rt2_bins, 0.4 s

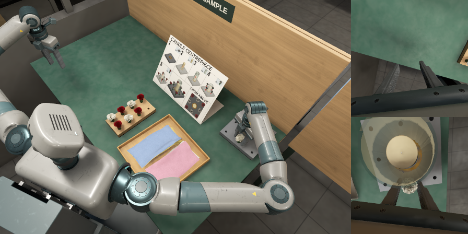R 537 -510 58, 1 0 -100, -64 -77 0, 46. L 486 473 238, 0 0 -100, 0 -100 0, 61. Base. Camera -76 -408 1078, 50 20 -84, 39 -92 1

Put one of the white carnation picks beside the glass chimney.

0 128 128 133 129 128 128 135 128 128 128 128 128 128 133 128 128 128
